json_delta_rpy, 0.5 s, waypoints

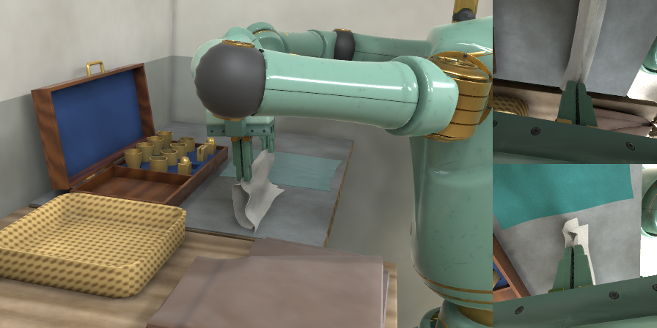R 476 8 95, -12 -2 -99, -97 -21 12, 2. L 433 204 96, -11 -3 -99, -97 -21 12, 2. Base. Camera 13 1074 411, 41 -86 -29, -89 -45 5

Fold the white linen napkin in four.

{"right": {"position": {"x": 32.9, "y": 4.2, "z": -25.4}, "rotation": {"roll": -0.6, "pitch": 2.0, "yaw": 0.0}, "grip": 0.00}, "left": {"position": {"x": 32.7, "y": 5.3, "z": -24.5}, "rotation": {"roll": -0.5, "pitch": 2.3, "yaw": 0.0}, "grip": 0.00}, "base": {"forward": 0.0, "left": -0.1, "turn_left": 0.0}}
